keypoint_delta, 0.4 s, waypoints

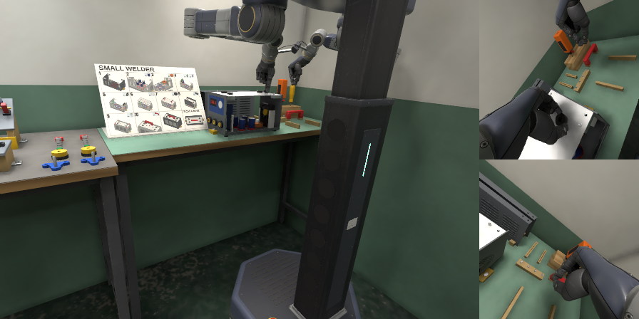R 281 67 1399, 0 100 0, -55 0 84, 0, tips 12 38 123, 19 47 124, 7 44 68, -10 41 61, -21 40 55. L 132 93 1240, 0 100 -1, 6 -1 -100, 10, tips 16 -30 124, 16 -65 125, 7 -45 62, -10 -42 56, -22 -42 51. Base. Camera 1104, 2 34 94, 100 -5 0

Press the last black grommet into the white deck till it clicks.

Rt501502499i500502500m500500500r500500500l500500500 L500507500500499510502499489t501490498i501510498m500500501r500500500l500500500
